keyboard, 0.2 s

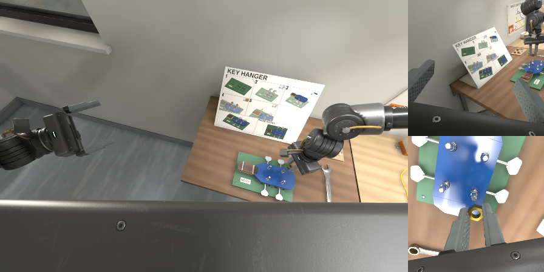R 355 638 223, 0 100 0, -22 0 98, 18. L -292 387 266, 89 7 46, 40 39 -83, 110. Base. Camera 743, 0 87 50, 100 0 0

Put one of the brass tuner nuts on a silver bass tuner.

R> a5 f10 s3 q2 x18
